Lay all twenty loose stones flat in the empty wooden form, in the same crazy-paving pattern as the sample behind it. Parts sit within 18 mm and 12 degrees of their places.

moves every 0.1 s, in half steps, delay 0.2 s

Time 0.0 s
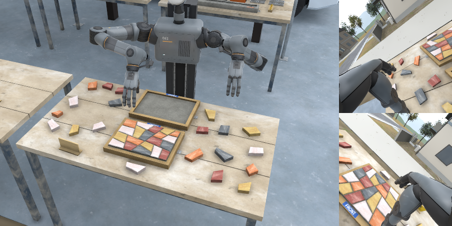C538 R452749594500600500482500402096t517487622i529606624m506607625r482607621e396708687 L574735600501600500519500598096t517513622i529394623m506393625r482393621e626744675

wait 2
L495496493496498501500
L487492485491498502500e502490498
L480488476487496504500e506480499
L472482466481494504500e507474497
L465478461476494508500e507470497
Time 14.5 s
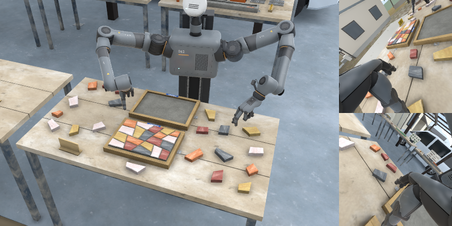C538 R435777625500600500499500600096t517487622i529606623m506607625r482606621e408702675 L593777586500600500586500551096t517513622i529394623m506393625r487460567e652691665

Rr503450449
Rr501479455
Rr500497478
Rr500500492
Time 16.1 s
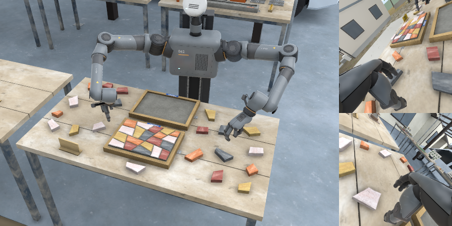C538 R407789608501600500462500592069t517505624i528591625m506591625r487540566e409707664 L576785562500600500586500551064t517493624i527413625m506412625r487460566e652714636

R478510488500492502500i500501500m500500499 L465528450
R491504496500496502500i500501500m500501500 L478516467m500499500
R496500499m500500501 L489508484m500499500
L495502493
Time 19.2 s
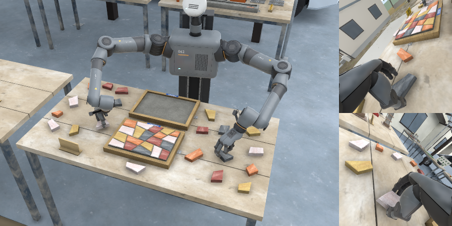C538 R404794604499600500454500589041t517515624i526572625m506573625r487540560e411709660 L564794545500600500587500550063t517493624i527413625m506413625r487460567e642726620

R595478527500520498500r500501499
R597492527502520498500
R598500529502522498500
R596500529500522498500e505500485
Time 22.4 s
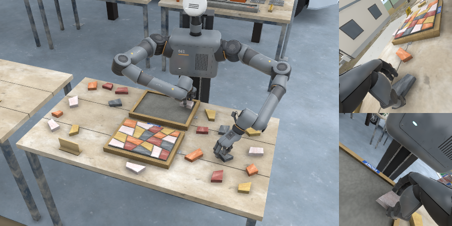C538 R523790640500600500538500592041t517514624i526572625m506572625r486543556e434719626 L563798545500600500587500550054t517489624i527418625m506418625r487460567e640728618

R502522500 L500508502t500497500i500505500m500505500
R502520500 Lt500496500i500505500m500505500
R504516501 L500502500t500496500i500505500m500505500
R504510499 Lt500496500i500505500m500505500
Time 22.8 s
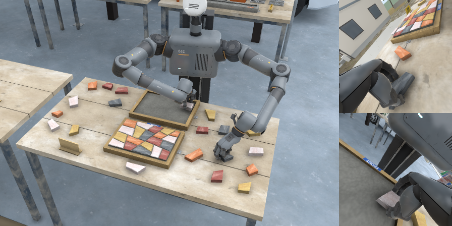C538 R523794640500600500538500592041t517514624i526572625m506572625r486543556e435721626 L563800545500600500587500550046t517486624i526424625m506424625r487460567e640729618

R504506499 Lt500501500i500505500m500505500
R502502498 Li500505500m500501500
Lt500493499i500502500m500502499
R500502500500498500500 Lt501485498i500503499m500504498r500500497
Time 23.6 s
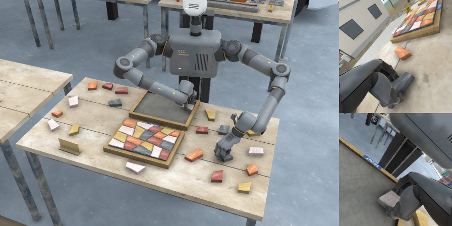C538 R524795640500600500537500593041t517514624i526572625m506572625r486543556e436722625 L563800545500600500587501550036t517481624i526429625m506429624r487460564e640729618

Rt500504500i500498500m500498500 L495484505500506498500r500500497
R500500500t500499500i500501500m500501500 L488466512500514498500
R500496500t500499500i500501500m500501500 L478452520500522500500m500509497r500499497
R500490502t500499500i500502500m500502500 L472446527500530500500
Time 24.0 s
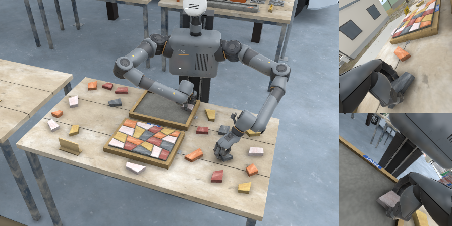C538 R524796640500600500537500593043t517513624i526573625m506573625r486543556e436722625 L562798546500600500588500547036t517482624i526430624m506429625r487459560e640728618

R500478502t500498500i500502500m500502500 L467448532500534500500
R498468500t500495500i501507500m500507500r500499502 L465458534502536500500r500499498
R482474497500494500500t500494500i501510500m500510500r500499505 L465476534502538500500
R464488495500486500500t500497500r500497506 L465490534502536500500
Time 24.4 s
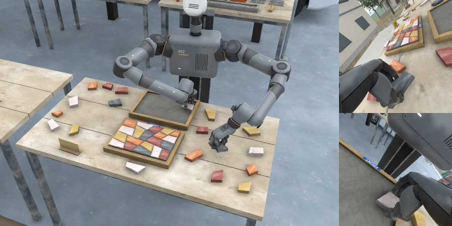C538 R524791640500600500537500593050t517510624i526577625m506577625r486543557e436720625 L555787553500600500597500522036t517482624i526430624m506429625r487458557e639726617

R441496491500478500500t500501500r500498506 L465500534500536500500
R421498487500470500500r500499505 L467500534500536500500
R407500484500466500500 L465498536502538500500
R403500485500464502500r500500502 L465498534502538500500
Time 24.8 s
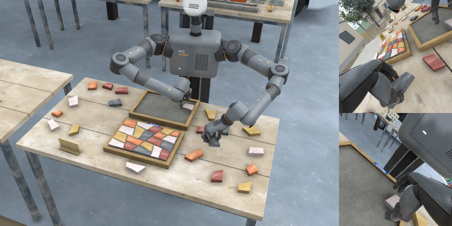C538 R512789638500600500522500597060t517508624i527584625m506585625r487540564e429718630 L547786560500600499600500495036t517482624i526430624m506429625r486458556e635728613

R403500485500462502500 L467498532500536500500
R401500483500462502500 L467498534500536500500e475502481
R401502483500464502500 L467500534502536500500e470504478
R401500483500462502500e474474542 L465498534502536500500e470506478
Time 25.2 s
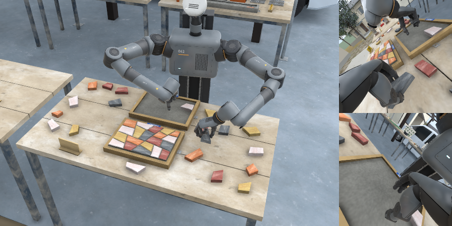C538 R491789634501600500495500600059t517509624i527584625m506585625r487540566e421714640 L540786568500600500594500467036t517482624i526430624m506429625r486458556e630730609

R401500483500462502500e480474541 L465498534500536500500
R401500483500462502500 L467498534500536500500
R401500483500462502500 L467500534500536500500
R401500483499462504500 L467498534500536500500
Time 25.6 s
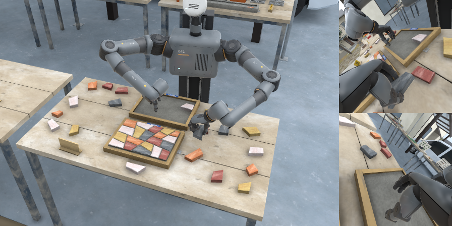C538 R472789631501600500471500596059t517509624i527584625m506585625r487540566e416710648 L533786574500600500584500445036t517482624i526430624m506429625r486458556e624731605

R402500481499464504500 L467498534500536500500
R402500481500464502500 L465498534500538500500
R401500483500462502500 L465498534500538500500
R399500483498462502500 L467498534502536500500
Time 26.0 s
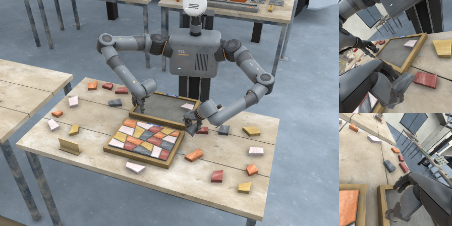C538 R448789626500600500443500582059t517509624i527584625m506585625r487540566e410705662 L525786583500600500562500422036t517482624i526430624m506429625r486458556e613733600

R401500483498462502500 L467498534500536500500
R402500481500462502500 L465498534500536500500
R402498481500462502500 L465498534500536500500
R400498481498462502500 L467500534500536500500
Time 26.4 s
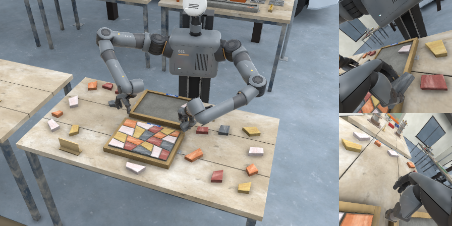C538 R427789622500600500422500563059t517509624i527584625m506585625r487540566e408703674 L517786590500600500538500407036t517482624i526430624m506429625r486458556e603733597

R401500483498462502500 L467498532500536500500
R401500483500462502500 L467498534500536500500
R401498483500462502500 L467498534500536500500
R400498481498462502500 L465498534500538500500
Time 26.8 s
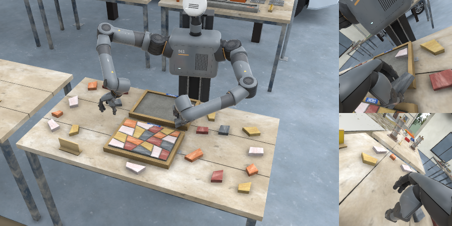C538 R405789619500600501408500539059t517509624i527584625m506585625r487540566e408701685 L510786598500600500511500401036t517482624i526430624m506429625r486458556e591733595

R399500483498462502500 L465498534500536500500
R399500483498462502500 L467498534500536500500
R400498481498462502500 L467498534500536500500
R402498481498462502500 L465498534500536500500t503483497r500499500
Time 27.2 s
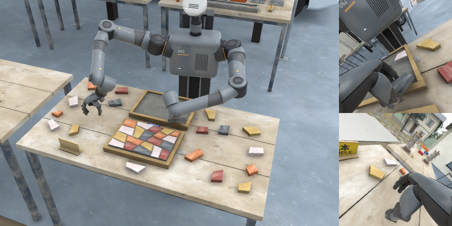C538 R384789615500600500401500511059t517509624i527584625m506585625r487540566e409700692 L502786605500600500483500401036t517482624i526430624m506429625r486458556e578732595

R400498481498462502500 L465498534500536500500
R399500483500462502500 L467498534500536500500e437484512
R401500483500464502500 L467498532500536500500e438474514
R401500483498462502500 L469500533500534500500e440470517
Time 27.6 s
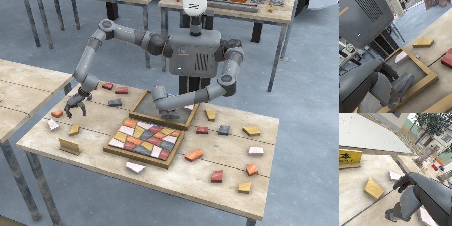C538 R362789611501600501401501483059t517509624i527584625m506585625r487540566e409701692 L495786613500600500456500410036t518482624i526430624m506430625r486457556e565730597

R402508481498462502500 L474502528500528500500e448472516
R408516482498466502500 L480504519500522500500e460482515
R420518484498470502500e494530456 L488504510500514502500
R437516488497478504500 L495504505500506502500
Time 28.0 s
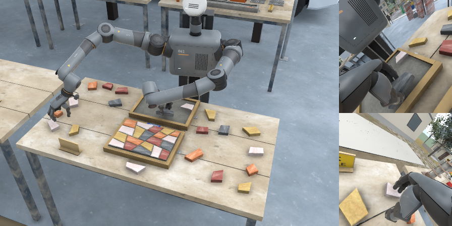C538 R342791607501600501409501458059t517509624i527584625m506585625r487540566e407705685 L489787619501600500438500422036t518482624i526430624m506430625r486457556e554725601

R461508490497486504500 L499502504500502500500t500483497
R480506496
R492502498498498502500
R496500499
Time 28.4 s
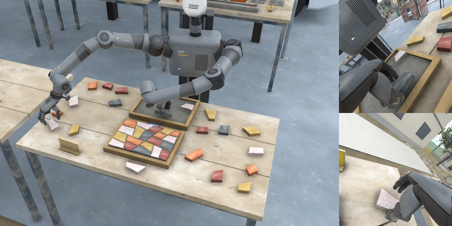C538 R333794606500600501415501447059t517509624i527584625m506585625r487540566e406710680 L488788619500600500435500424036t517482624i526430624m506430625r486457556e552725601

hold
hold
hold
R502514500t500502500i500498500m500497500 L500504502
R502528500500498500500t500504500i500496500m500495500 L497512504500498500500
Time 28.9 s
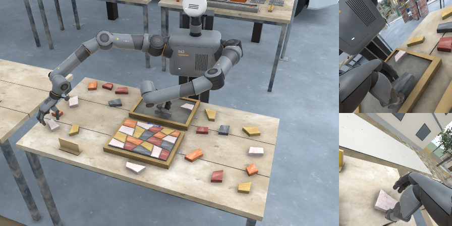C538 R332794605500600500415500447059t517509624i527584625m506585625r487540566e406710680 L488788619500600500435500424036t517482624i526430624m506430625r486457556e552725601

R500528500i500495500m500495500 L497514504
R498520500t500504500i500495500m500494500 L500514502
R500512500t500504500i500495500m500494500 L502518500
R502506500t500504500i500495500m500494500 L502520500
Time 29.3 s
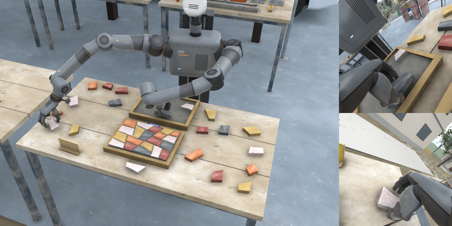C538 R332800605500600500416500446050t517513624i527579625m506579625r487540566e406713678 L488791620500600500436500423036t517482624i526430624m506430625r486457556e552727602

R502502500t500504500i500495500m500494500 L500516498
R500502500t500499500i499494500m500494500 L499512496
Ri499494500m500494500 L499508494
Ri499494500m500500499 L501506494
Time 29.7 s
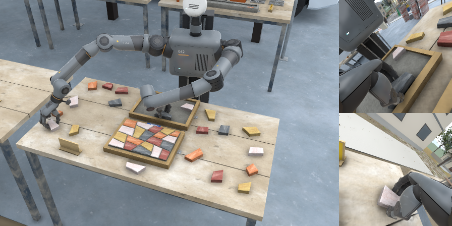C538 R332801605500600500416500446041t517516624i526574625m506573625r487540566e406714678 L488794619500600500436500423036t517482624i526430624m506430625r486457556e552728602

Rt500505500i500499500m500498499 L501506494
Rt500513498i500498499m500496498r500501498
Rt501519497i500495498m500492498r500500497
Ri499493498r500500497
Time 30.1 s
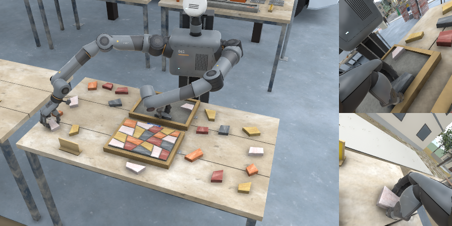C538 R332801606500600500416500446039t517515624i526571625m506570625r487540566e406714678 L488795619500600500436500423035t516481623i526429624m506429625r486457556e552729602

Rt501517497i499491498m500490497r500500497
Rr500500497 Lt503484497m500510497
Rr500500497
Rr500500497
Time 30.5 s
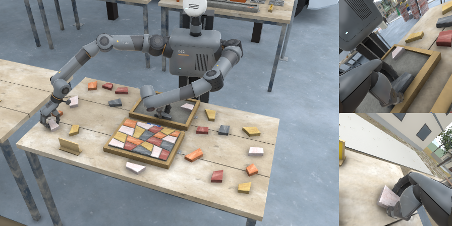C538 R332801606500600500416500446037t517517624i526570625m506569625r487540562e406714678 L488795619500600500436499423035t516481623i526429624m506429625r486457556e552729602

R500500498
Rr500501498
hold
R500500498
Rr500501499
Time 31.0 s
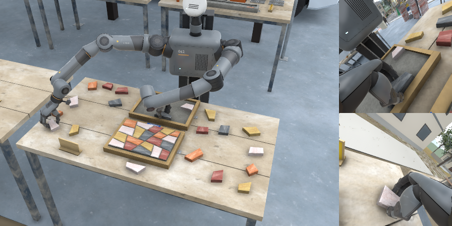C538 R332801605500600500416500446037t517516624i526570625m506569625r487542558e406714678 L487795619500600499436499423035t517481623i526429624m506429625r486457556e552728602

hold
R500500498 L502504498
L502500500
L504498503
L503498505
L503500505
L501502504
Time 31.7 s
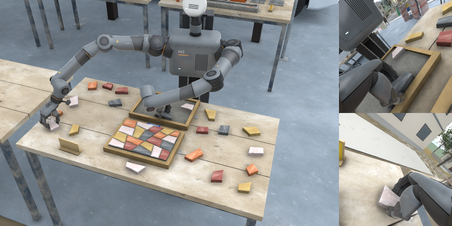C538 R332801605500600500416500446037t517516624i526570625m506569625r487542557e406714678 L488794619500600500436500423035t518481624i526429624m506429625r486457556e552728602

L502504502
hold
hold
hold
R512484502500506500500 Lt501491499i500504500m500505499
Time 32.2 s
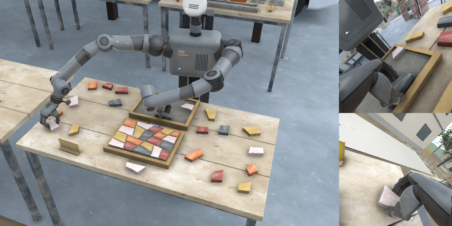C538 R332801605500600500416500446037t517516624i526570625m506569625r487542557e406714677 L488795620500600499436500423036t518482624i526430624m506430625r486457556e552728602

R524466505500514500500 L500502500t500501500i500501500m500501500
R537452507500524500500 L502500500i500499500m500499500
R551446510500530498500 L504494499t500502500i500499500m500499500
R557448511500534498500 L518478491502494500500t500502500i500498500m500498500
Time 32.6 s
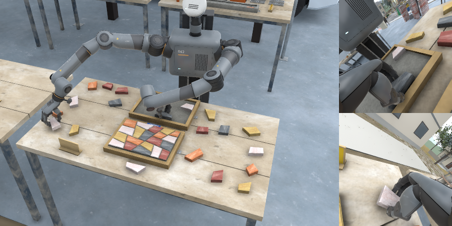C538 R337795606500600500411500455037t517516624i526570625m506569625r487542557e407707681 L488794620500600499436500423038t518483624i526428625m506428625r486457556e552728602

R559458513500538498500 L536466483500490500500t500503500i500497500m500497500
R560474514502538500500 L561474469500482500500t499507500i501491500m500490500r500502504
R563488512502538500500 L583486461500476500500i501490500m500490500r500503506
R563496510502538500500 L595494453502474500500m500493499r500502507
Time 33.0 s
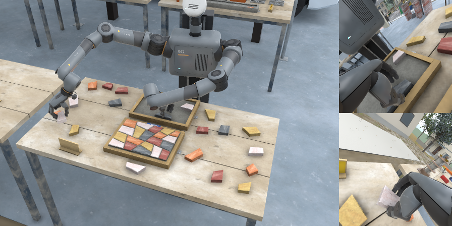C538 R349787609500600499402500481037t517516624i526570625m506569625r487542557e408702688 L495789616500600500442500418046t518487624i526424625m506424625r486457557e562726598

R561498510500538498500 L599498452502472500500t499501500r500501506
R561498512500538498500 L599498452500472500500r500500504
R562498514502538498500 L601500452500472498500
R562498514502538498500 L599506454500472498500r500500501
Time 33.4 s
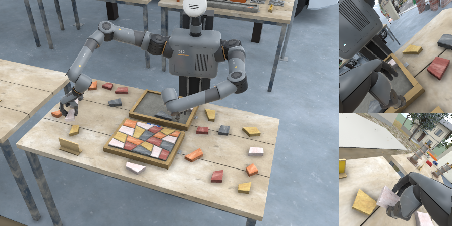C538 R362786611499600499400500510037t517516624i526570625m506569625r487542557e408701689 L517788605499600500461499408057t517490624i527417625m506417624r487460565e587724593

R562500514500538498500 L594514455500472498500r500500501
R563500512500538498500 L579520462500478498500
R561500512502538498500 L558520473500484500500
R559500511502538498500 L536512483500490500500
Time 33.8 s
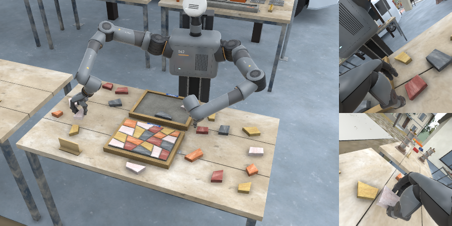C538 R375786614499600499407500537037t517516624i526570625m506569625r487542557e408701686 L536791596500600500480500402057t517490624i527417625m506417624r487460567e607724596

R560500514500538498500e501496476 L518506491500494500500
R562500514500538498500e502492480 L507502495
R561500512500536498500
R561500512500536498500
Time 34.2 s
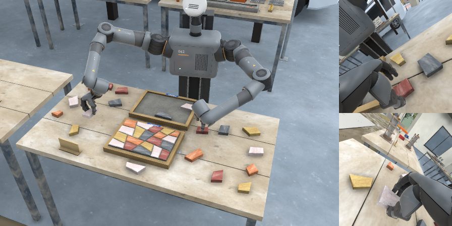C538 R388786617499600499422500562037t517516624i526570625m506569625r487542557e408700682 L541793593499600500485500401057t517490624i527417625m506417624r487460567e611724598

R560500514500538498500
R560500514500538498500
R560498514500538498500
R559498511500536498500
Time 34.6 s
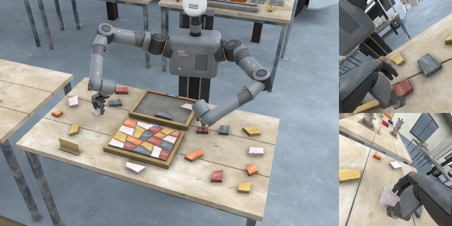C538 R401786620499600499442500582037t517516624i526570625m506569625r487542557e408701678 L541793593500600500485500401057t517490624i527417625m506417624r487460567e611724598

R561498512502538498500
R559498513500538498500
R559498513500536500500
R559498513500536500500
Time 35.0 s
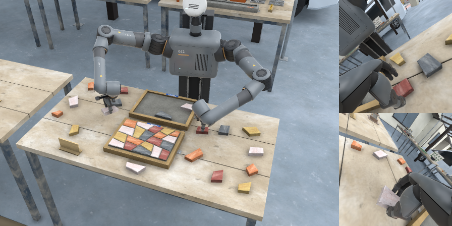C538 R414786623500600500468500595037t517516624i526570625m506569625r487542557e408701675 L541793593500600500485500401057t517490624i527417625m506417624r487460567e611724598

R559500511500538498500
R559500511500538498500
R559498513500538498500
R560498514500538498500
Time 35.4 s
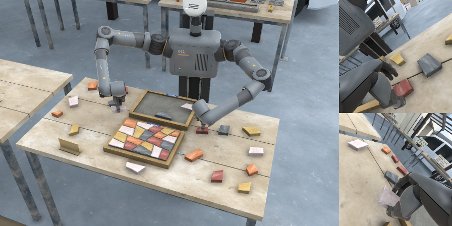C538 R427786625499600500495500600037t517516624i526570625m506569625r487542557e408702674 L541793593500600500485500401057t517490624i527417625m506417624r487460567e611724598

R560498514500536498500
R559498511498536500500
R559498511498538500500
R557498513500538498500e501494506
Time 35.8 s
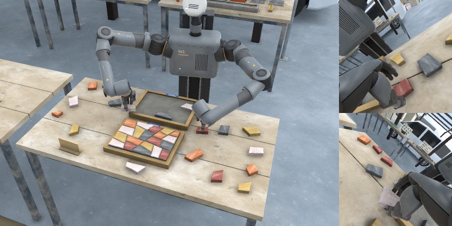C538 R439786628500600500520500598037t517516624i526570625m506569625r487542557e408703674 L541793593500600500485500401057t517490624i527417625m506417624r487460567e611724598

R555500513500536498500
R545502509500528500500
R535506509500522500500
R521506506498514498500
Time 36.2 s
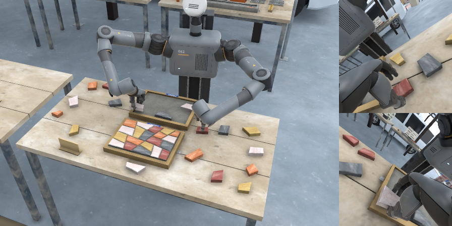C538 R451786631499600500546500589037t517516624i526570625m506569625r487542557e408702675 L541793593500600500485500401057t517490624i527417625m506417624r487460567e611724598

R512504502498508498500
hold
hold
hold
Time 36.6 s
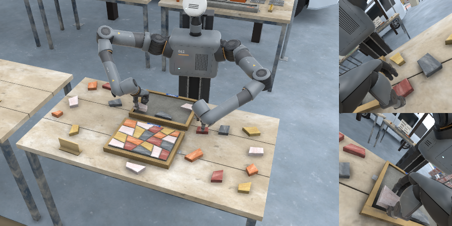C538 R456788631500600500554500584037t517516624i526570625m506569625r487542557e408703676 L541793593500600500485500401057t517490624i527417625m506417624r487460567e611724598

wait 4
R502498502
R501498504
hold
hold
hold
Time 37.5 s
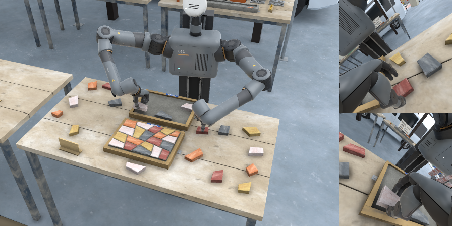C538 R456787632500600500554500584037t517516624i526570625m506569625r487542557e408703676 L542793593500600500485500401057t517490624i527417625m506417624r487460567e611724598

R502504502502494500500 L500514502t500495500i500505500m500505500
R503510507502490500500 L500526502
R503512505 L500526502t500495500i500505500m500505500
R502512502 L500520500t500496500i500505500m500505500
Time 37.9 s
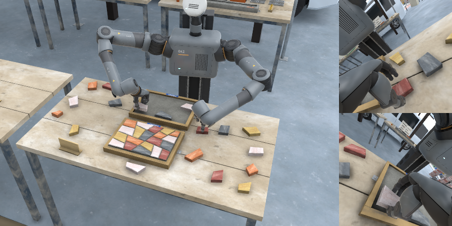C538 R456788632500600500551500586037t517516624i526570625m506569625r487542557e408703676 L541795594500600500485500401052t517488624i527419625m506419624r487460567e611725598

R500518502 L500512500t500496500i500505500m500505500
R500522500 L500506500t500496500i499506500m500505500
R498520498t502517497r500501499 L500504500t500496500i499506500m500505500
R494514497 L500504500t500496500i499506500m500505500
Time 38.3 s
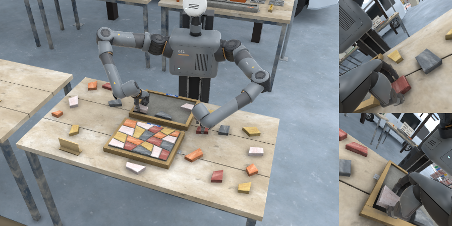C538 R456793633500600501550500587037t517516624i526570625m506569625r487542557e408704673 L541799593500600500485500401040t517482624i526426625m506426624r487460567e610727598

R493508497 Lt500499500i500501500m500499500
R494506497 Lt501493499i500503499m500501499r500500499
R496502497 Lt501486497i500505498m500504498r500500497
Lt501483497i499508498m500507498
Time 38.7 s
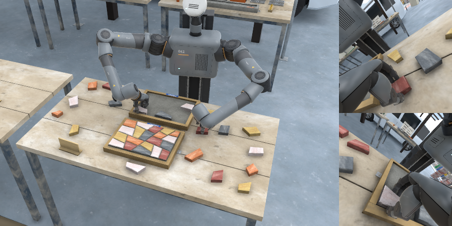C538 R455795632500600500550500587037t517517624i526570625m506569625r486543556e408705672 L541799593500600500485500401037t517482624i526429625m506428624r487460567e610727598

Lt501485497r500500497
Lt502485497i499509498m500508498r500500497
L500500500r500500497
R500502500500500500500 Lr500500497
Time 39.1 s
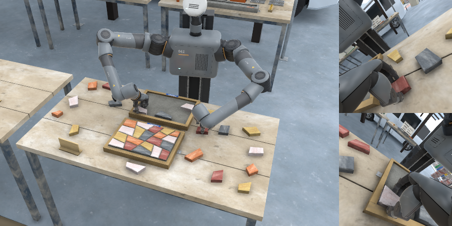C538 R455795632500600500550500587037t517517624i526570625m506569625r486543556e408705673 L541799593500600500485500401035t516480623i526429624m506428624r487460563e610727598

hold
Lr500499497
Rt501513498i500494499m500493497 L500498500
Rt500504500i500498500m500497500 L496484501500506498500
